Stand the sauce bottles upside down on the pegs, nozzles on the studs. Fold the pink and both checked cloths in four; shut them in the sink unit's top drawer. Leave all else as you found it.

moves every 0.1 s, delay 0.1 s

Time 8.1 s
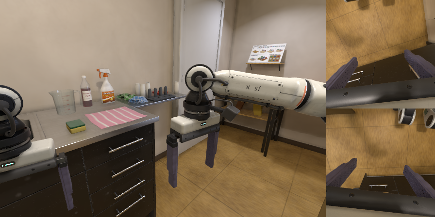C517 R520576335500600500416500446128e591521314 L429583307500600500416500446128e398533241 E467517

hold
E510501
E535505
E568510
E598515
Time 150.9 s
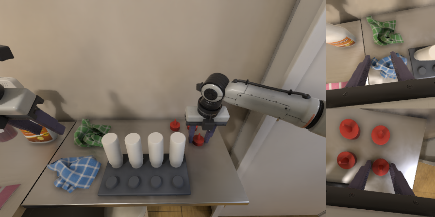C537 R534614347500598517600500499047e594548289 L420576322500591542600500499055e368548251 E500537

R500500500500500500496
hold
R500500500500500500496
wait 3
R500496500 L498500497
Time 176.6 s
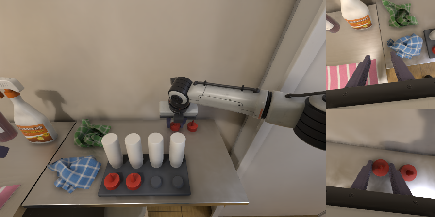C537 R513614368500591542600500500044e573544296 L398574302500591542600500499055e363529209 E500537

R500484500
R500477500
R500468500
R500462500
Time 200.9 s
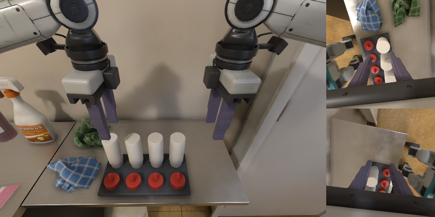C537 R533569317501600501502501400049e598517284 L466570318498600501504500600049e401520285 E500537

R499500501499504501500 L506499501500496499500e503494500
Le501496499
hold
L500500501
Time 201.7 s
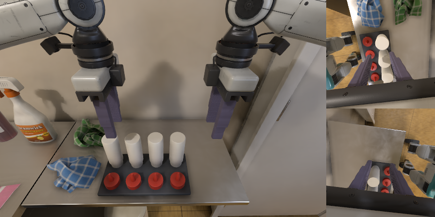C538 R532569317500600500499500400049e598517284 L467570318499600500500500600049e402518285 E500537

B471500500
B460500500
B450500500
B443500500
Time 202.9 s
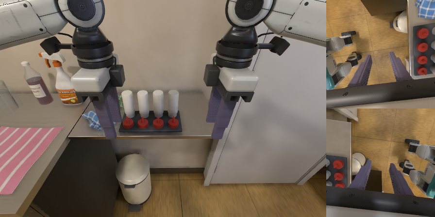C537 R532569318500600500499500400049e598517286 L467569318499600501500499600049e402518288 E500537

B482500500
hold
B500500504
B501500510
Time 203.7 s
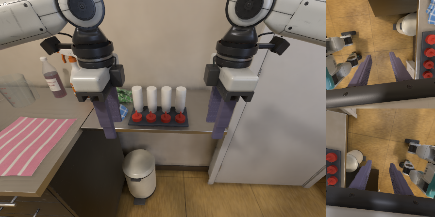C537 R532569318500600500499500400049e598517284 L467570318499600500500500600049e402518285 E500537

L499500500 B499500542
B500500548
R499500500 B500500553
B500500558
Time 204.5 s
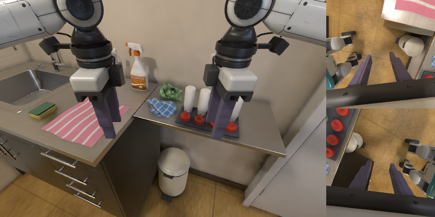C537 R532569318500600500499500400049e598517284 L467569318499600501500499600049e402518285 E500537

B500500577
B500500579
B500500581
B500500582
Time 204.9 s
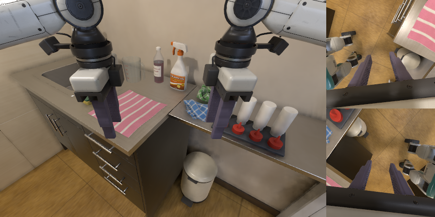C537 R532569318500600500499500400049e597517284 L467570318499600501500499600049e402518285 E500537

B500500583
B500500583
B500500583
B500500581
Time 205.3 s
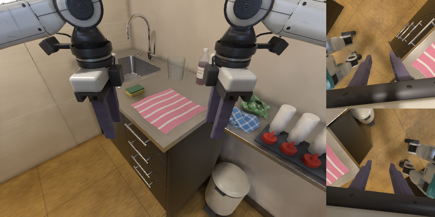C537 R532569318500600500499500400049e597517284 L467570318499600501500499600049e402518285 E500537

B500500580
B500500578
B500500575
B500500572
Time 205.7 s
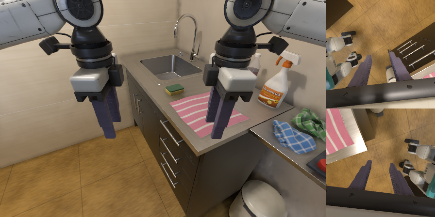C537 R532569318500600500499500400049e598517284 L467570318499600501500499600049e402518285 E500537

B500500569
B500500565
B500500560
B500500556
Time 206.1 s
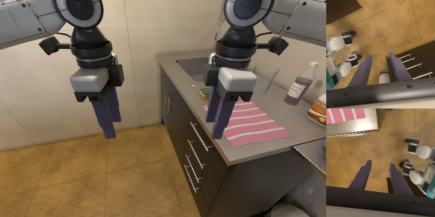C537 R532569318500600500499500400049e598517284 L467570318499600501500499600049e402518285 E500537

R501500500 B500500551
B500500545
B500500538
L501500500 B500500532
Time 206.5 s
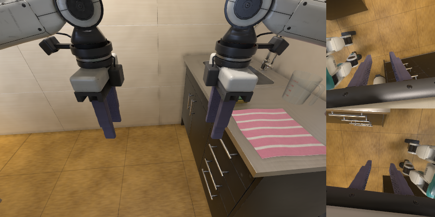C537 R532569318500600500499500400049e598517284 L467570318499600501500499600049e402518285 E500537

B500500527
B500500520
R501500500 B500500513
L501500500 B500500507
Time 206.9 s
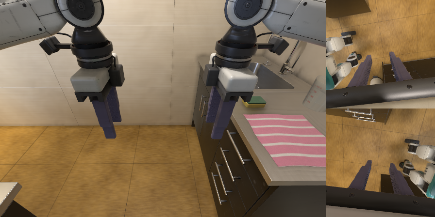C537 R532569318500600500499500400049e598517284 L467570318499600500500500600049e402518285 E500537

hold
hold
hold
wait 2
B505500500
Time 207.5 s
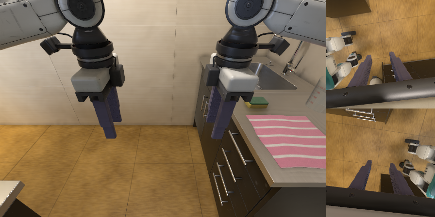C537 R532569318500600500499500400049e598517284 L467570318499600500500500600049e402518285 E500537

B513500500
B523500499
B531500499
B539500499
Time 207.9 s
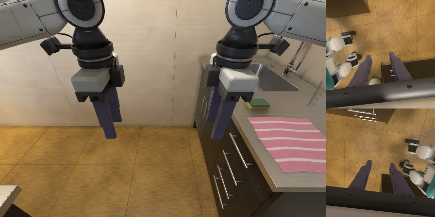C537 R532569318500600500499500400049e598517286 L467569318499600501500499600049e402518288 E500537

B545500499
B552500499
B557500499
B561500499
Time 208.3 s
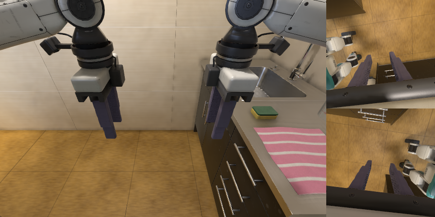C537 R532569318500600500499500400049e598517288 L467569318499600501500499600049e402518289 E500537

B565500499
B567500499
B568500498
B568500498
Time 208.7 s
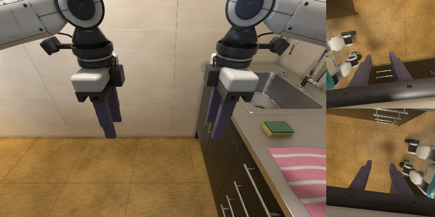C537 R532569318500600500499500400049e598517288 L467570318499600500500500600049e402518289 E500537

B568500499
B565500499
B562500498
B558500498
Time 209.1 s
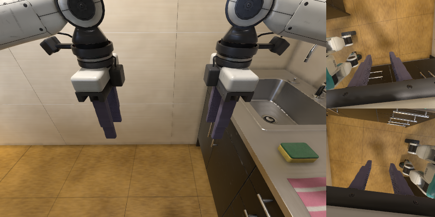C538 R532569318500600500499500400049e598517287 L467570318499600500500500600049e402518288 E500537

B552500499
B546500499
B539500499
B531500500
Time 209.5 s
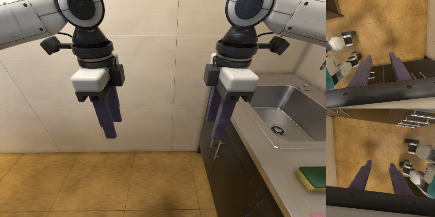C538 R532569318500600500499500400049e598517286 L467570318499600500500500600049e402518287 E500537

B523500500
B515500500
B506500499
B502500494
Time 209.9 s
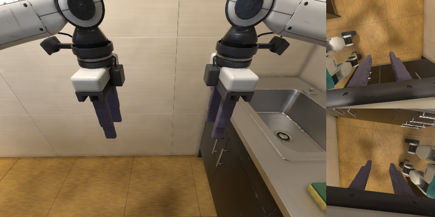C538 R532569318500600500499500400049e598517284 L467570318499600500500500600049e402518285 E500537

B502500485
B505499473
R501501501 B508499461
L502500501 B510500450
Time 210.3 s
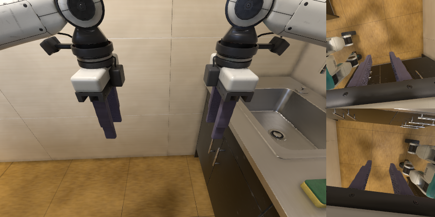C537 R532569318500600500499500400049e600517283 L467570318499600501500499600049e404518288 E500537

R501500500 B512500442
B513499435
R501500500 B514499430
B514499426
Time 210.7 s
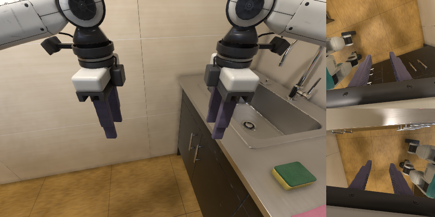C537 R533569317500600500499500400049e600517282 L468569318499600500500500600049e405518289 E500537

L501500500 B515499424
B515499425
B514499427
B513499431
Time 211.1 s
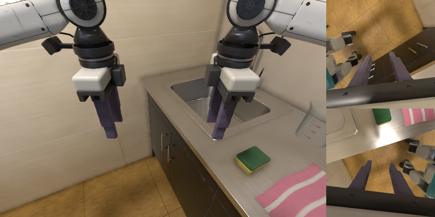C537 R533569317500600500499500400049e600517282 L468570318499600500500500600049e405518289 E500537

B512499437
B511500444
L499500500 B509500453
B507500464
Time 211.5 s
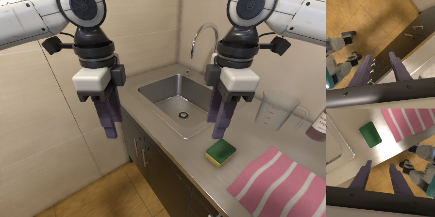C537 R533569317500600500499500400049e599517283 L468570318499600500500500600049e404518287 E500537

L499500499 B504499475
R499500500 L499500499 B502500487
hold
L498500500 B501500499
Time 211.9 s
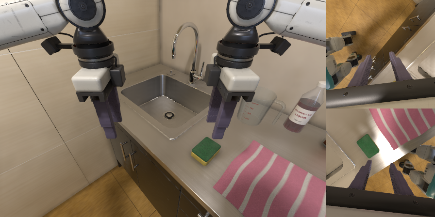C537 R532569318500600500499500400049e598517284 L467570318499600500500500600049e402518285 E500537

R499500500 B501500497
L501500500 B501500495
B501500493
B502500492
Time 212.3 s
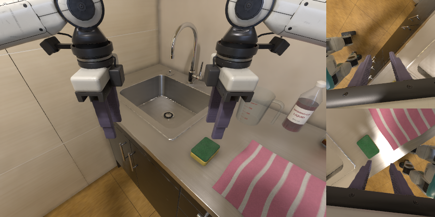C537 R532569318500600500499500400049e598517284 L467570318499600500500500600049e402518286 E500537

B502500490
B502500489
B502500488
B503500487
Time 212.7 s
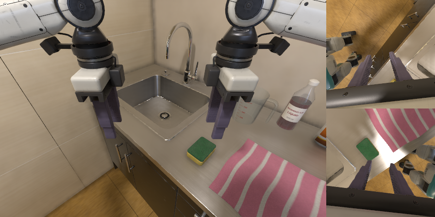C537 R532569318500600500499500400049e598517284 L467570318499600500500500600049e402518286 E500537

B503500486
B503500485
B503500484
B503500483
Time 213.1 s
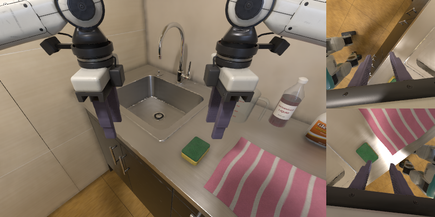C537 R532569318500600500499500400049e598517284 L467570318499600500500500600049e403518286 E500537

B503500483
B503500483
B503500483
B503500483
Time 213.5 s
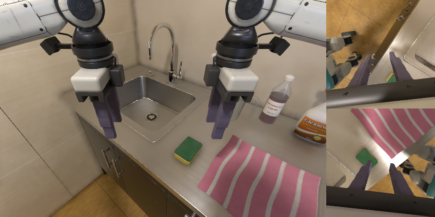C537 R532569318500600500499500400049e598517284 L467570318499600500500500600049e403518286 E500537

B504500483
B504500483
B503500484
B502500485
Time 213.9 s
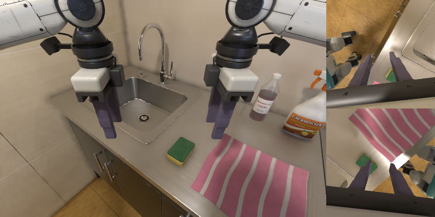C537 R532569318500600500499500400049e598517284 L467570318499600500500500600049e403518286 E500537

B503500486
B503500487
B502499488
B502499489
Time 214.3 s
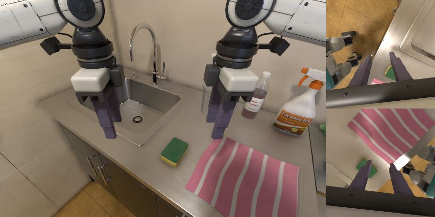C538 R532569317500600500499500400049e598517284 L467570318499600500500500600049e402518285 E500537

B502500490
B502501492
B501500494
B501500495
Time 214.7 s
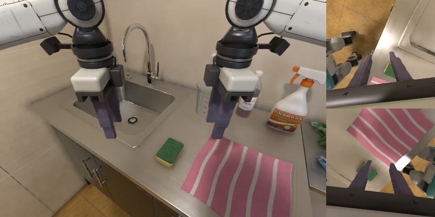C537 R532569318500600500499500400049e598517284 L467570318499600500500500600049e402518285 E500537

hold
B500500499
hold
B500500499
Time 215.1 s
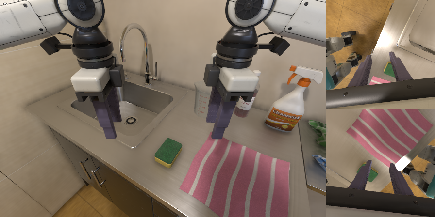C537 R532569318500600500499500400049e598517284 L467570318499600500500500600049e402518285 E500537

B500500498
B501500498
B501500498
B501500497
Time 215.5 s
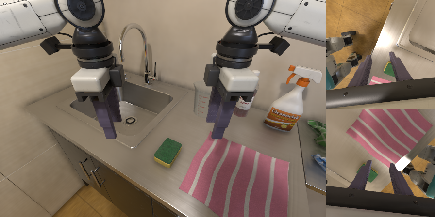C537 R532569318500600500499500400049e598517284 L467570318499600500500500600049e402518286 E500537

B500500496
B500500496
B501500495
B501500495
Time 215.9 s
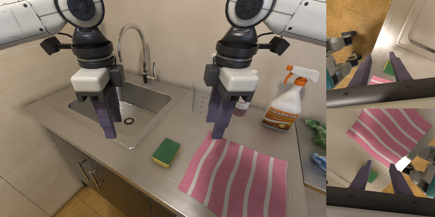C537 R532569318500600500499500400049e598517284 L467570318499600500500500600049e402518286 E500537

B501500494
B501500494
B502500494
B502500493
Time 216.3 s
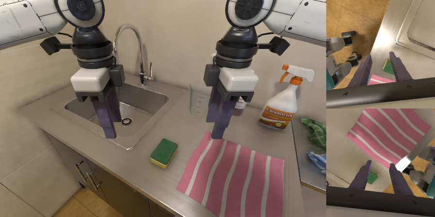C537 R532569318500600500499500400049e598517284 L467570318499600500500500600049e402518286 E500537

B501500493
B501500493
B501500492
B502500491
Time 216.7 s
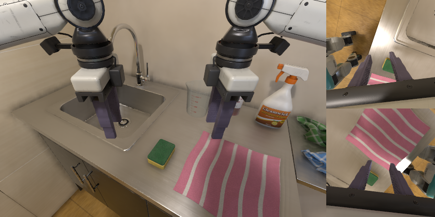C537 R532569318500600500499500400049e598517284 L467570318499600500500500600049e402518286 E500537

B502500491
B499499504
B497497517
B497498521
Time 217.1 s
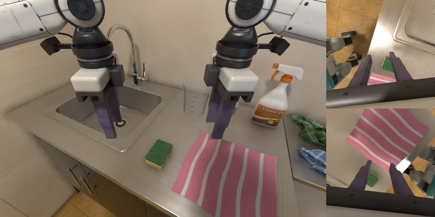C537 R532569318500600500499500400049e598517284 L467570318499600500500500600049e402518285 E500537

hold
hold
hold
hold
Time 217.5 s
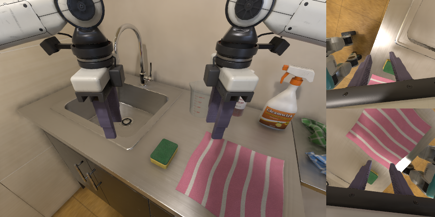C537 R532569318500600500499500400049e598517284 L467570318499600500500500600049e402518285 E500537

hold
hold
hold
hold
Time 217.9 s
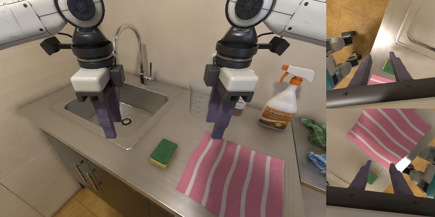C537 R532569318500600500499500400049e598517284 L467570318499600500500500600049e402518285 E500537

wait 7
B500500502
B499500506
B498500508
B498500508
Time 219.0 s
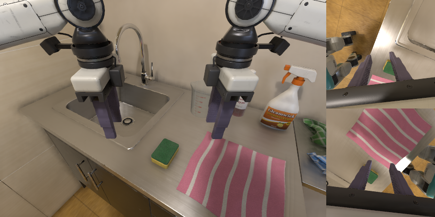C537 R532569318500600500499500400049e598517284 L467570318499600500500500600049e402518286 E500537

B500500499
B500500490
B497500480
B493500469
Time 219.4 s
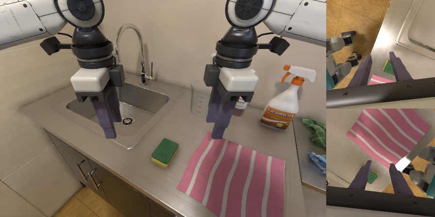C538 R532569317500600500499500400049e598517284 L467570318499600500500500600049e402518285 E500537

R501499498 L501499499 B490500456
B488501445
B486501437
B484501431
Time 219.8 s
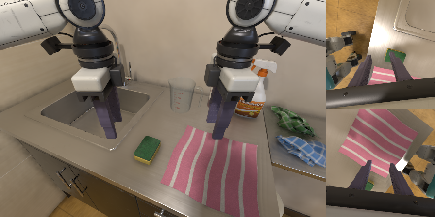C538 R533569317500600500499500400049e598517284 L468570318499600500500500600049e402518285 E500537

L501500499 B484501428
R501500499 B484501428
B485501431
B486501437
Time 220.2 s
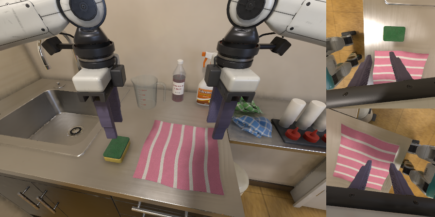C537 R533569317500600500499500400049e598517284 L468570318499600500500500600049e402518286 E500537

L499500500 B488501446
R499500501 B491500457
B494500469
L499500501 B496500483
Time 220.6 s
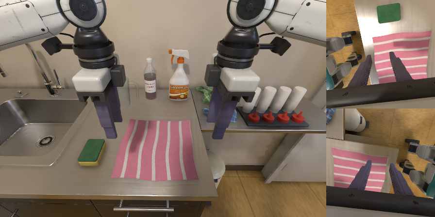C537 R533569318500600500499500400049e598517284 L468570318499600500500500600049e402518286 E500537

R499500500 L498500500
R498500500
hold
hold
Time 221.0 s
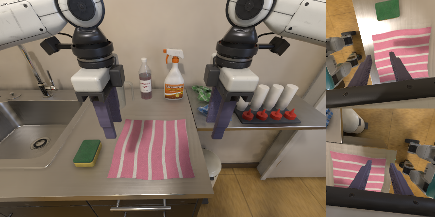C537 R532569318500600500499500400049e598517284 L467570318499600500500500600049e402518285 E500537

hold
hold
hold
R499503502 L499503502
R497506505 L499506505
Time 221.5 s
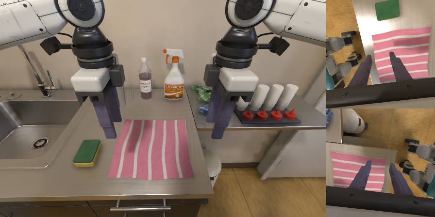C537 R532569318500600500499500400049e598517284 L467570318499600500500500600049e402518285 E500537

R495510509 L498510509
R493515512 L496515513
R490521517 L495521517
R488526521 L494526520
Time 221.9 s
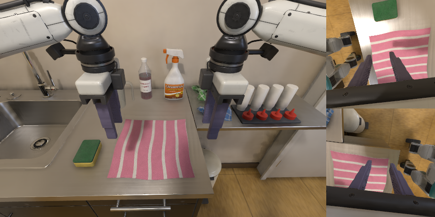C537 R529576323500600500499500400049e594521288 L466576324499600500500500600049e402522287 E500537

R486529524 L494530524
R485531526 L493532526
R485532526 L492532526
R485531525501499500500e478513509 L493531525500500499500e504511504
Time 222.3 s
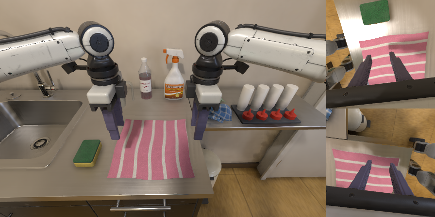C537 R524588333500600499499499400049e585527293 L463589333499600500500500600049e404529289 E500537

R487530522e480512508 L494530521e506510504
R490529519e483513506 L495529518e505514504
R492527514 L497527513
R494525510 L498525509
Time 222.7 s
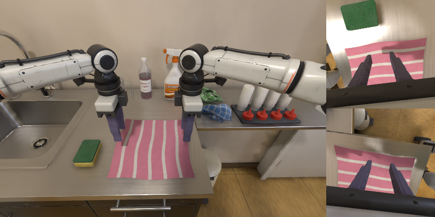C537 R518601342501600499500499400049e576533296 L461602342500600499500501600049e407535291 E500537

R496522505 L499522505
R499520502 L499518503
R500516501 L499514501
R500512500 L500512500
